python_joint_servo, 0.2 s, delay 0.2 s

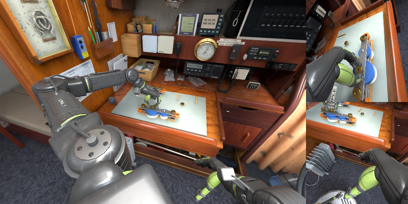R joints 24 -7 -44 119 -146 101 -145, 281 141 63, -42 30 -86, 73 67 -12, 96, tips 15 -12 123, 21 106 124, 4 106 125, -13 107 122, -28 104 102. L joints 91 110 -97 102 108 -52 -33, 332 536 73, 0 0 -100, -95 31 0, 17, tips 16 -30 124, 24 -62 125, 6 -63 124, -10 -42 56, -22 -42 51. Torso joints 347. Base. Head 59 38. Camera 63 77 527, 40 67 -62, 86 -51 0
right.servo_j([0.419, -0.116, -0.770, 2.086, -2.552, 1.762, -2.524])
right.gripper.move(0.096)
right.move_thumb(0.015, -0.012, 0.123)
right.move_index(0.021, 0.106, 0.124)
right.move_middle(0.004, 0.106, 0.125)
right.move_ring(-0.013, 0.107, 0.122)
right.move_little(-0.028, 0.104, 0.102)
left.servo_j([1.593, 1.913, -1.699, 1.785, 1.877, -0.903, -0.577])
left.gripper.move(0.017)
left.move_thumb(0.016, -0.030, 0.124)
left.move_index(0.024, -0.062, 0.125)
left.move_middle(0.006, -0.063, 0.124)
left.move_ring(-0.010, -0.042, 0.056)
left.move_little(-0.022, -0.042, 0.051)
torso.move(0.347)
base.move(0.000, 0.000, 0.000)
head.move(1.037, 0.672)

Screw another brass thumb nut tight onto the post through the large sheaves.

right.servo_j([0.420, -0.117, -0.768, 2.086, -2.550, 1.764, -2.524])
left.servo_j([1.654, 1.673, -1.757, 1.399, 2.228, -1.390, -1.509])
left.gripper.move(0.003)
left.move_thumb(0.014, -0.044, 0.119)
left.move_index(0.023, -0.055, 0.122)
left.move_middle(0.006, -0.057, 0.122)
left.move_ring(-0.011, -0.042, 0.056)
